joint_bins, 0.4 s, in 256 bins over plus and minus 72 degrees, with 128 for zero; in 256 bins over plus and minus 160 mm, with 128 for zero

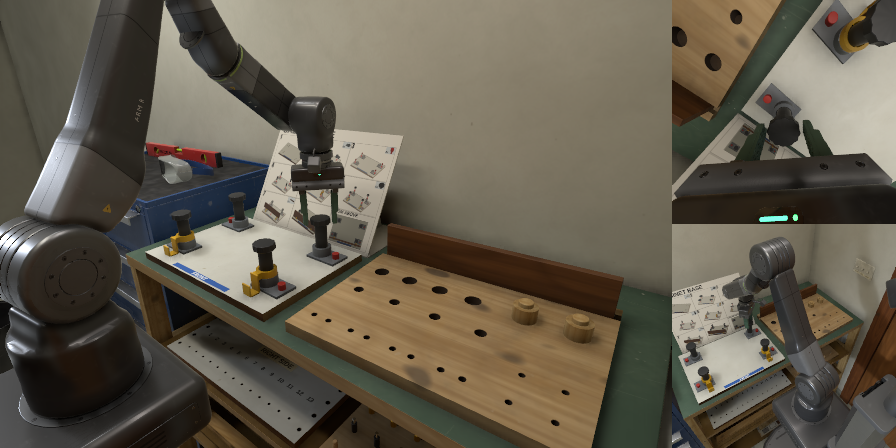R joints -10 39 85 0 56 144, 570 19 112, 0 0 -100, -71 70 0, 53. Torso joints 493. Base. Camera -50 -575 443, 69 61 -37, 65 -76 -4

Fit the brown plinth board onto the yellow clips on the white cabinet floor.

134 126 121 128 138 113 76 128 128 128 128
